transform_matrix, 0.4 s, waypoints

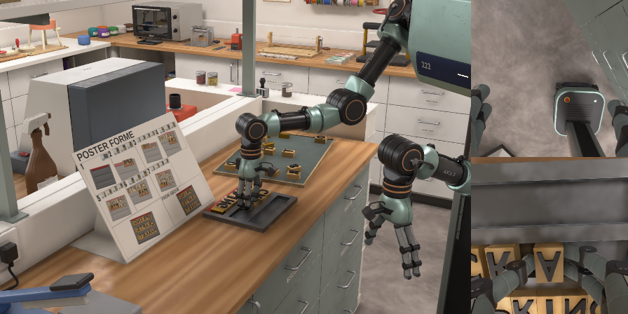R 585 -236 23, 0 0 -100, 79 61 0, 25, tips 0 -22 145, 12 21 146, -12 20 147. L 497 282 107, 0 0 -100, 0 -100 0, 126, tips 0 75 145, 12 -74 147, -12 -74 147. Base. Camera 1261 1152 760, -38 -85 -36, -91 41 0
right matrix: -0.608 0.794 -0.001 0.585 0.794 0.608 0.003 -0.236 0.003 0.001 -1.000 0.023; gripper: 0.025; thumb: 0.000 -0.022 0.145; index: 0.012 0.021 0.146; middle: -0.012 0.020 0.147
left matrix: 1.000 0.000 -0.001 0.497 0.000 -1.000 -0.001 0.282 -0.001 0.001 -1.000 0.107; gripper: 0.126; thumb: 0.000 0.075 0.145; index: 0.012 -0.074 0.147; middle: -0.012 -0.074 0.147
base: 0.000 0.000 0.000

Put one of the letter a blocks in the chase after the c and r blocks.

right matrix: -0.609 0.793 0.005 0.581 0.793 0.609 -0.003 -0.240 -0.006 0.002 -1.000 0.023; gripper: 0.011; thumb: 0.000 -0.012 0.143; index: 0.012 0.014 0.145; middle: -0.012 0.013 0.145
